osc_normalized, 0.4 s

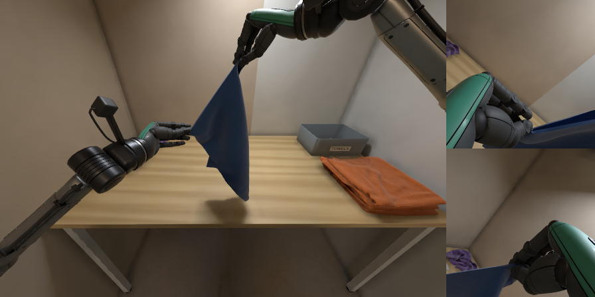R 570 -42 519, 45 47 -76, 53 55 65, 0, tips 16 42 123, 22 51 126, 5 47 125, -13 47 122, -28 49 109. L 538 104 351, 54 -83 -14, -84 -54 -1, 0, tips 17 -38 124, 22 -53 126, 3 -48 125, -11 -43 119, -28 -49 109. Base. Head 0 24. Camera 147 0 523, 86 0 -52, 0 -100 0

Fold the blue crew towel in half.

[0.000, 0.000, 0.000, 0.000, 0.000, 0.000, 1.00, 0.000, 0.000, 0.000, 0.000, 0.000, 0.000, 0.000, 0.000, 0.000, 0.000, 0.000, 0.000, 0.000, 0.000, 0.000, -0.051, 0.043, -0.089, -0.015, 0.001, 0.001, 0.27, -0.039, 0.355, 0.138, 0.019, -0.294, 0.077, -0.004, -0.201, 0.040, -0.008, -0.166, 0.009, 0.002, -0.132, 0.004, 0.000, 0.000, 0.000, 0.000, 0.000]
